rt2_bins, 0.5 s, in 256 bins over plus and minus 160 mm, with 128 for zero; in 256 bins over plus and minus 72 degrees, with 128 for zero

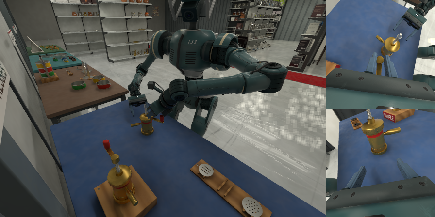R 374 -107 51, 41 78 -47, 89 -46 0, 85. L 476 97 181, 3 -66 -75, -100 -4 0, 21. Base. Camera 849 497 545, -64 -57 -52, -66 75 -1

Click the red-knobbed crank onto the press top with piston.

0 128 128 128 128 128 128 58 104 91 153 128 129 110 254 128 128 128
